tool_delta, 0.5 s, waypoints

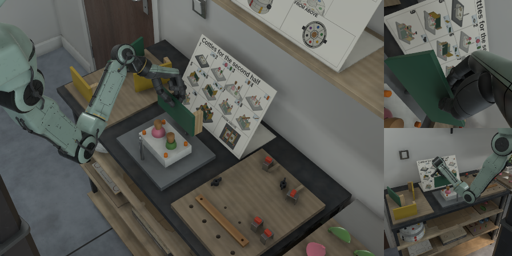R -62 1246 1309, 36 80 -47, 78 1 62, 6, tips 20 43 148, 31 68 150, 8 68 150, -13 51 67. Camera 1434, 0 73 69, 100 0 0

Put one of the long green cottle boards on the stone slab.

R530497544500500500494t503530487i497486494m498483491r500499501
